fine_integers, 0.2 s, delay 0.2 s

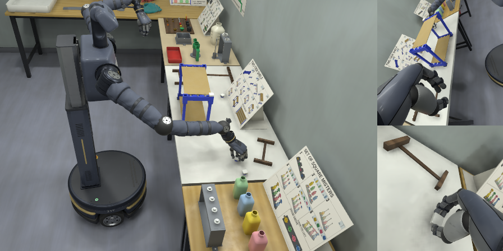R 700 -466 28, 0 0 -100, 88 -48 0, 20, tips 15 28 124, 24 63 125, 6 63 125, -10 40 63, -21 40 56. L 331 470 338, 0 0 -100, -42 91 0, 16, tips 15 -31 124, 23 -63 125, 7 -62 125, -10 -40 66, -21 -40 59. Base. Camera 51 -1542 1222, 24 73 -63, 96 -25 8
69977,-46611,2845,26967,16083,-13,2040,1501,2771,12374,2368,6307,12529,577,6316,12480,-958,4018,6258,-2096,4036,5616,33149,47008,33801,6818,-30641,60,1596,1493,-3133,12398,2348,-6264,12548,664,-6193,12546,-975,-4006,6614,-2108,-3958,5900,0,0,0

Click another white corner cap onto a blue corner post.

69996,-46609,6801,26963,16084,5,533,1786,5295,11508,2158,4920,12021,530,5047,11975,-957,4031,5856,-2096,4037,5416,33128,47019,33804,6818,-30644,62,1555,1502,-3117,12407,2344,-6196,12498,665,-6188,12548,-981,-4002,6591,-2084,-3961,5905,-3,1,2
